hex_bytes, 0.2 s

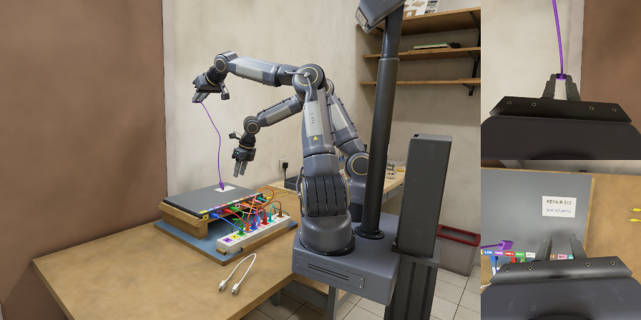R 2 337 1303, -21 97 15, 57 0 82, 36. L -169 19 1245, -53 58 62, -75 0 -66, 19. Base. Camera 543, 0 21 98, 100 -2 0

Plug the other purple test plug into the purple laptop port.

800800800800800800ACD7FA8028067F880C7FBFFF800800800
